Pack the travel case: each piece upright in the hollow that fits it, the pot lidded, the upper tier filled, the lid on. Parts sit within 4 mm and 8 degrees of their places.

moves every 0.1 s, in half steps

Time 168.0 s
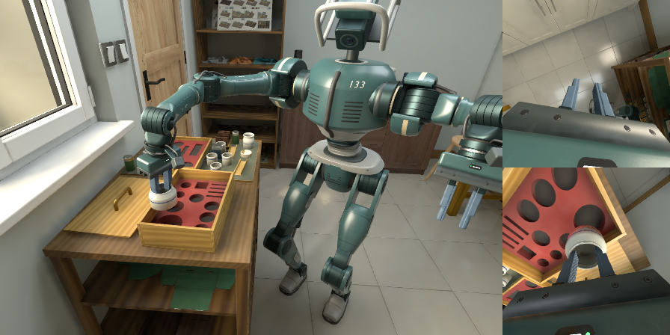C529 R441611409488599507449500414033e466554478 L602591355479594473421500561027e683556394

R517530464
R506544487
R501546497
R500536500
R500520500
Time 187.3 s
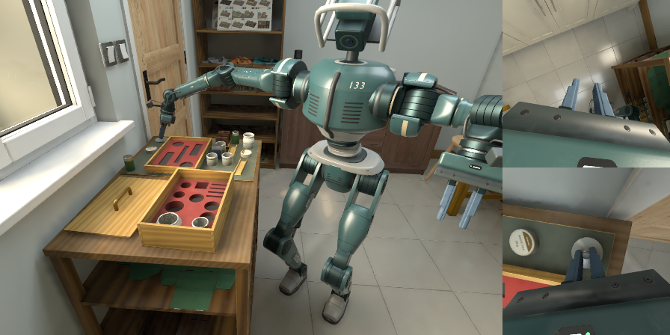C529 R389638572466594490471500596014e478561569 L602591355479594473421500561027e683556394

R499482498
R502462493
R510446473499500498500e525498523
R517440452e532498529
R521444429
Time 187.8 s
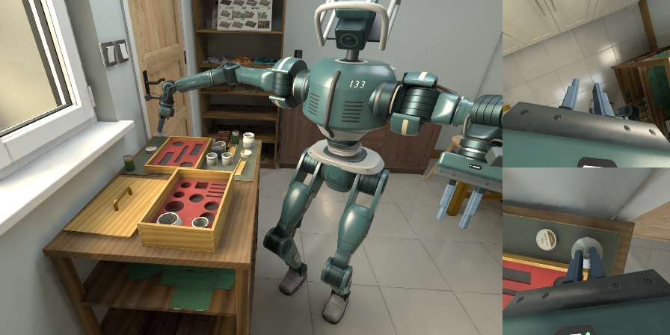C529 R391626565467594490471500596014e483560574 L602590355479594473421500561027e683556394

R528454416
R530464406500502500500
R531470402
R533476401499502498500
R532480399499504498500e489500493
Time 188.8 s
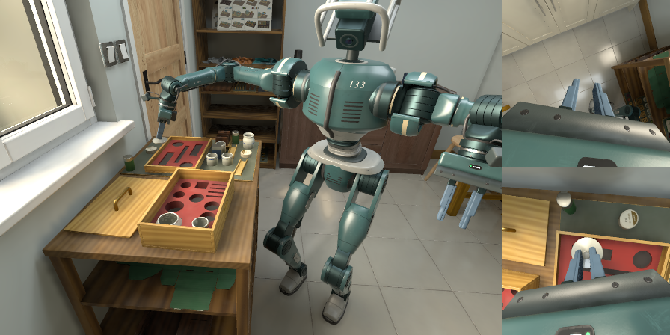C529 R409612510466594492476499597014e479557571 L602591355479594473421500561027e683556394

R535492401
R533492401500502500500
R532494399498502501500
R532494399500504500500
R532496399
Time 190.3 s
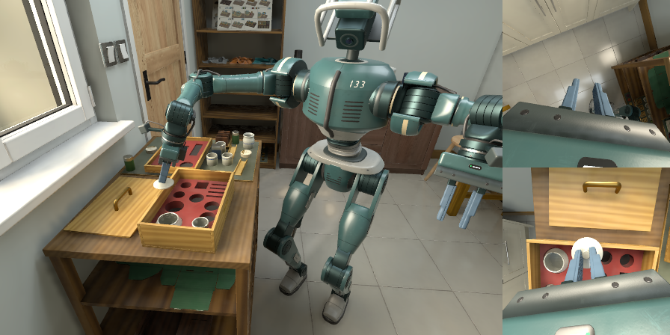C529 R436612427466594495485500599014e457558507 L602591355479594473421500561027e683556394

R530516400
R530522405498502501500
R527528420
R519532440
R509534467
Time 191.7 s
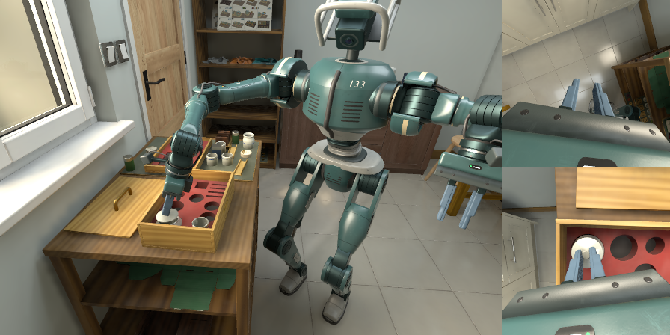C529 R442623405465594494486501599014e465564483 L602591355479594473421500561027e683556394

hold
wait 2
R500502500
R502506499
R502508499
R500508500
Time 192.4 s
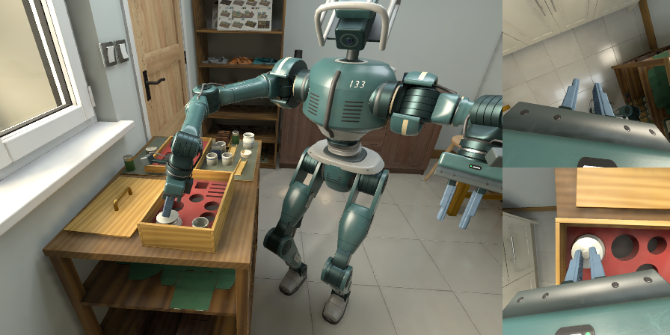C529 R443624404465594494486501599014e465564482 L602591355479594473421500561027e683556394

R500508500
R500510500
R500510500
hold
R500502500
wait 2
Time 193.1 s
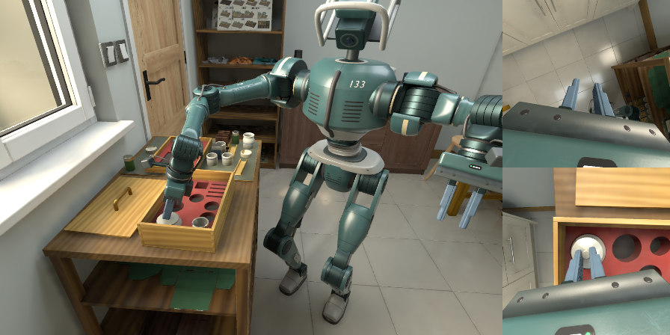C529 R443626404465594494486501599014e465566482 L603591355479594473421500561027e683556394

R500502500502500499510
R500502500502500499506
hold
hold
R501490502
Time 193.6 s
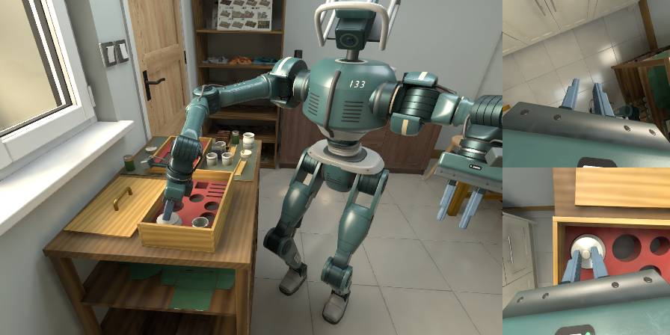C529 R443627404466594495486500599020e465566482 L602591355479594473421500561027e683556394

R499474503
R489462512
R477460531
R462464554500502500506
R449466571500504500500
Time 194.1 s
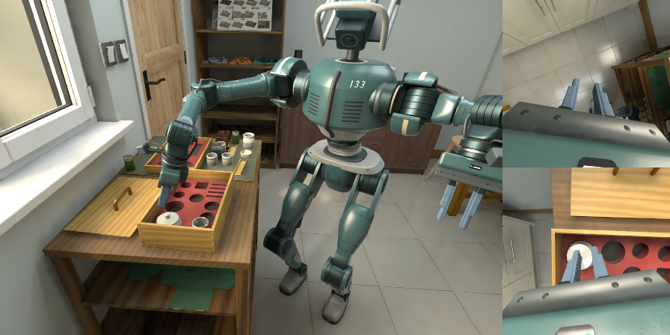C529 R438618411465594495487500599025e462561489 L602591355479594473421500561027e683556394

R443468580500504500506e476478576
R443470584500506500500
R441472585500508500506
R439474585500508500500
R439476585500506500506
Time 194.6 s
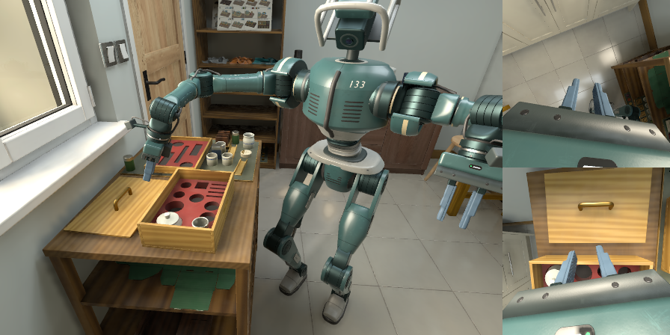C529 R422610434465594497492501600037e457557510 L602591355479594473421500561027e683556394

R441478585502506499500
R441478585502508499503
R439478585500508500500
R438480588500506500500
R438482588500506500500
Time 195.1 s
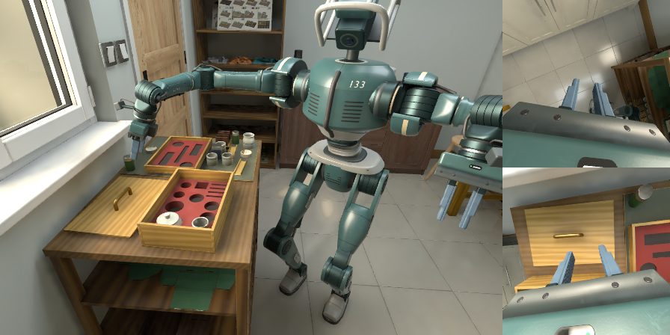C529 R405604458465594499498500600046e457556526 L602591355479594473421500561027e683556394

R439484585500508500500
R439484585500508500500
R440486587501506502500
R440488587501506502500
R441492585500506500500e506490517
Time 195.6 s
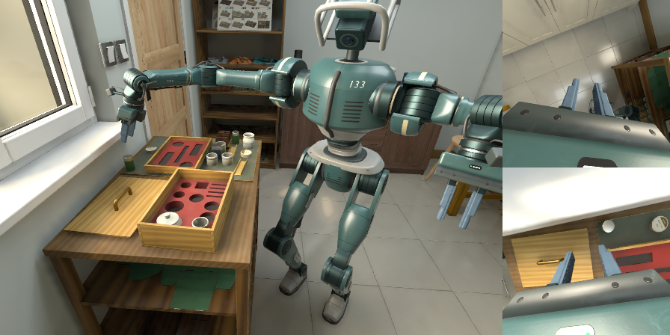C529 R389600483465594501505500600046e459556536 L602591355479594473421500561027e683556394

R443496580500504500500
R453500565
R469510543
R485512522
R494506508
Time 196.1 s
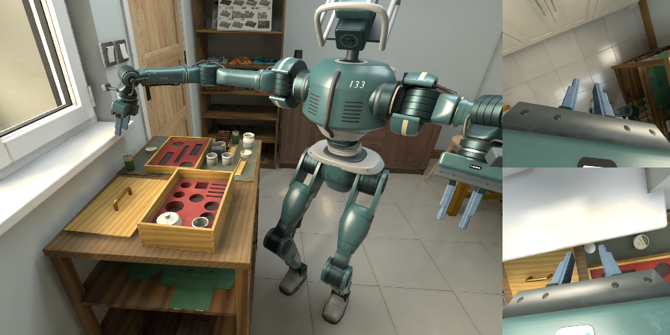C529 R378601498466594502507501600046e460555538 L602591355479594473421500561027e683556394

hold
hold
R500520500
R501542502
R501556502
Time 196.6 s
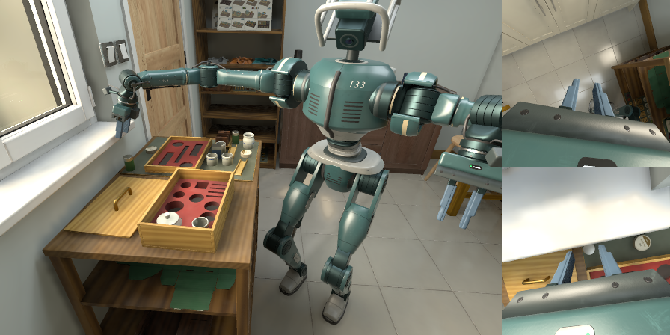C529 R378605498465594502507500600046e460556538 L602591355479594473421500561027e683556394

R500560500500502500500
R500562500
R500564500
R500564500
R502560499
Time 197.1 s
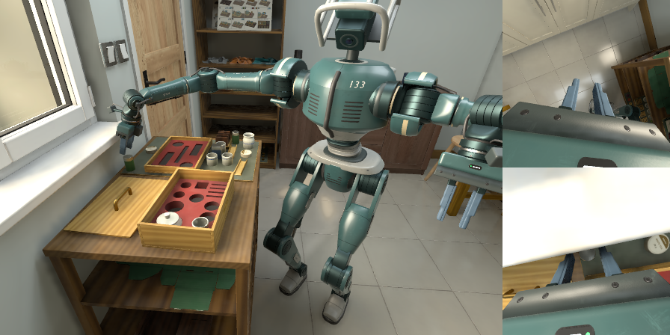C529 R378623498465594502508500600046e460561537 L602591355479594473421500561027e683556394

R502550499
R501540502
R501522502
R500506500
hold
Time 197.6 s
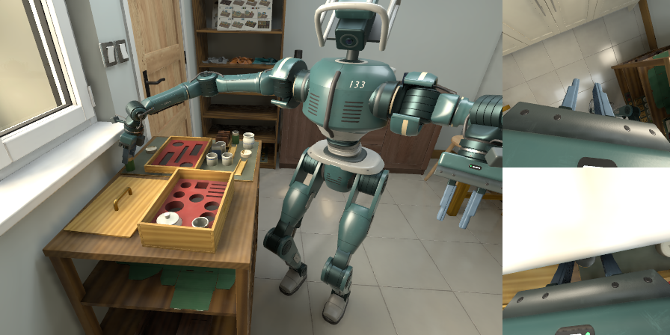C529 R378631498465594502508500600046e460564536 L602591355479594473421500561027e683556394

R499500498500500500480
R500500500
hold
hold
R500496500
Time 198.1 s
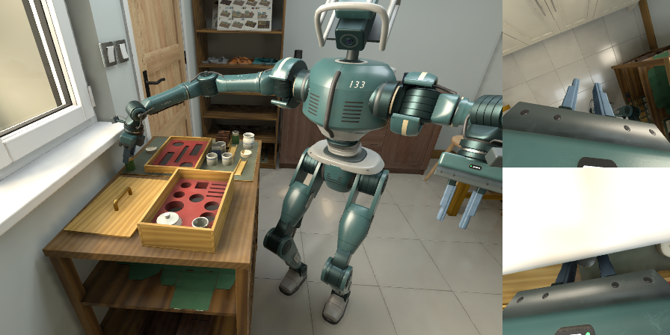C529 R378631498465594502508500600035e460564536 L602591355479594473421500561027e683556394

R501480497
R507462495
R528452484
R549448470
R551458463
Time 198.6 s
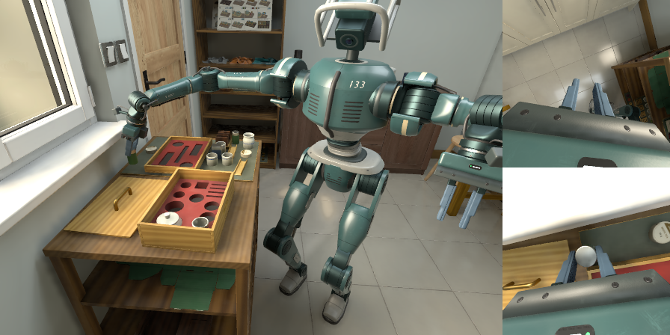C529 R385620494465594502507500600035e461561541 L602591355479594473421500561027e683556394

R545470465
R541478466
R543478466
R555472451
R566468436e494490489
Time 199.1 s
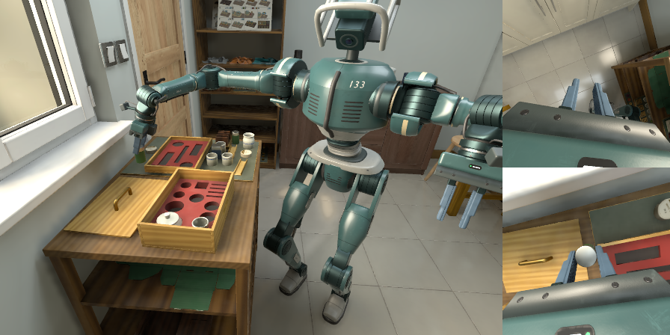C529 R399613482465594502508501600035e461559542 L602590355479594473421500561027e683556394

R575470429e491488482
R575476429e491492474
R575480431e491494467
R576482428e490494459
R576488426
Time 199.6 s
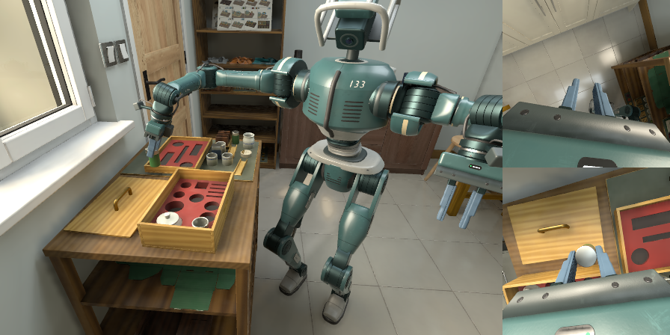C529 R419607462465594502508501600035e459557535 L602591355479594473421500561027e683556394

R576492426
R576498428
R575506431
R565518439
R552530450
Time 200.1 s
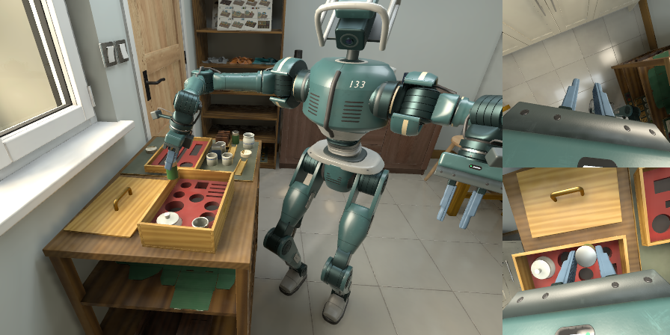C529 R439609443465594502508500600035e457557519 L603591355479594473421500561027e683556394

R530544472e499506468
R513552489500498500500e500510489
R503548497
R500538500
R500520500
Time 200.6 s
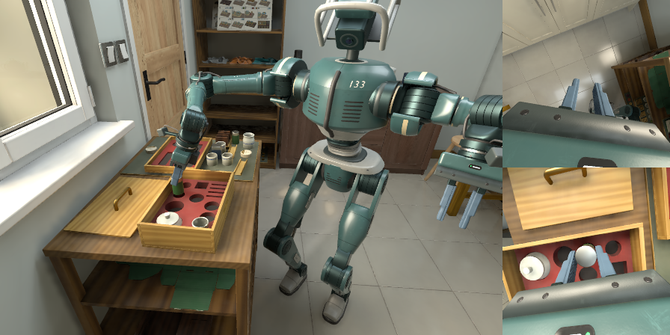C529 R442620441465594502507500600035e457561514 L602591355479594473421500561027e683556394

hold
R500500500
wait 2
R500502500
R500506500
R500508500
R500508500
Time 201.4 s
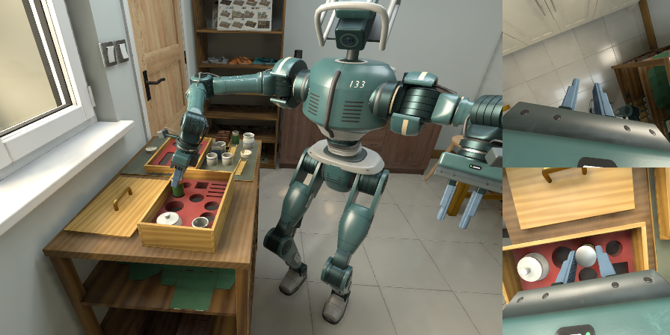C529 R442622441465594502507500600035e457562514 L602591355479594473421500561027e683556394

R500510500
R500510500
R500510500
R500510500
R500510500
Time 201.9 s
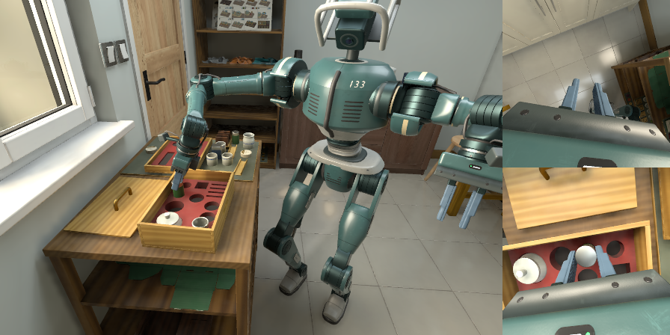C529 R442625441465594502507500600035e457563514 L602591355479594473421500561027e683556394

R500510500
R500510500
R500510500
R500510500
R500510500
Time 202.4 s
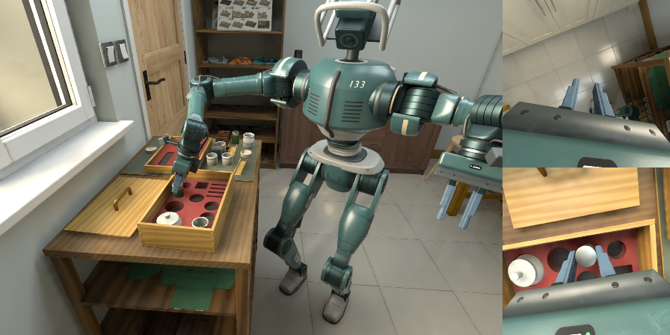C529 R441627441465594502507500600035e457564514 L602591355479594473421500561027e683556394

R500510500
R500508500
R500504500
hold
hold
R500502500500500500510
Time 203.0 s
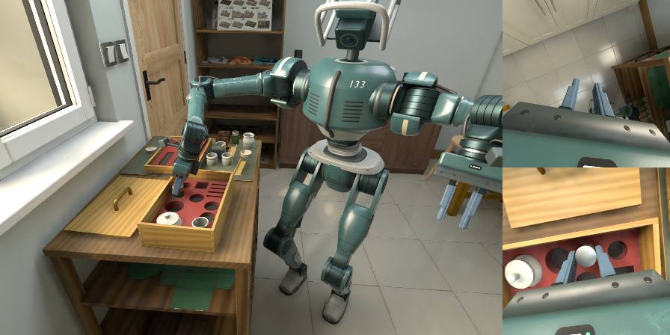C529 R441629441465594502507500600035e457564514 L603591355479594473421500561027e683556394

R500502500500500500505
R500502500
hold
R500492500
R500476500
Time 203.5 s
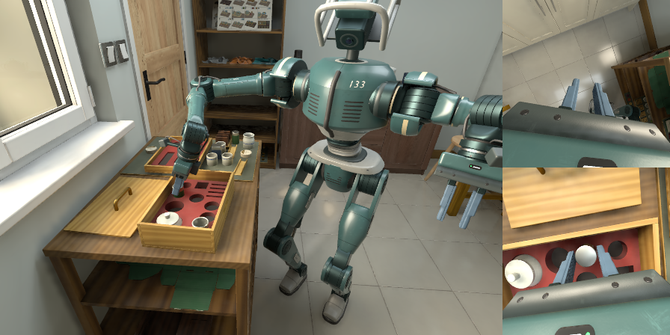C529 R442628441465594502507500600040e457564514 L602591355479594473421500561027e683556394

R500454500
R500436500
R500426500
R500426500
R497438499
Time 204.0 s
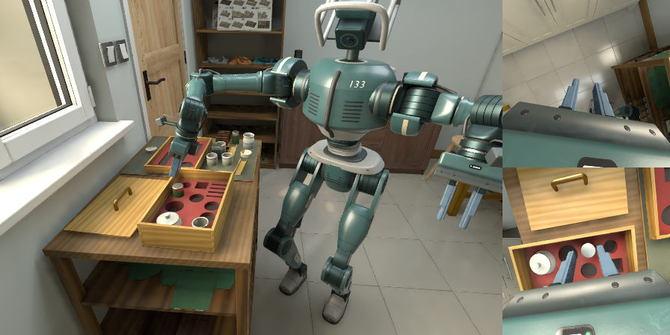C529 R442610441465594502507501600040e457559515 L602591355479594473421500561027e683556394

R497456499
R500474500
R500490500
hold
hold
hold
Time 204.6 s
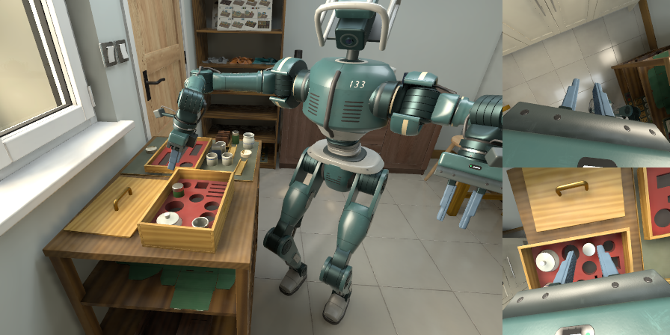C529 R441605441465594502507500600040e457557515 L602591355479594473421500561027e683556394

hold
B500500499
B502502490
B506505473
B510508456
B513509444
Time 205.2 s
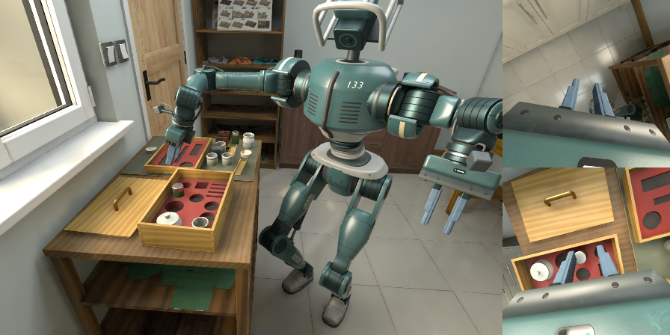C529 R437605451465594505517500599040e459557521 L589591351477594475427500569027e675556384

B513510440
B512509444
B510507454
B507505470
B503503487
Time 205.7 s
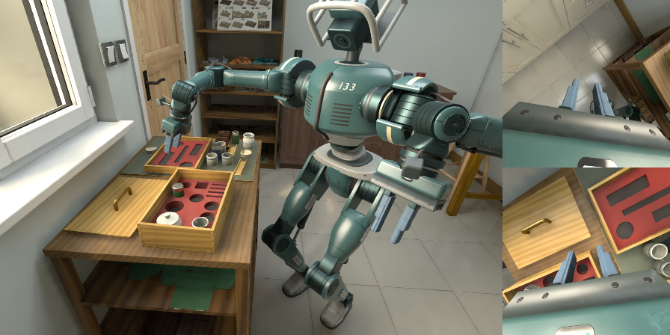C529 R432605470467594511533500594040e466557537 L565591346473594479440501580027e653556362

B502503488
B504506473
B507509455
B509512444
B510513440
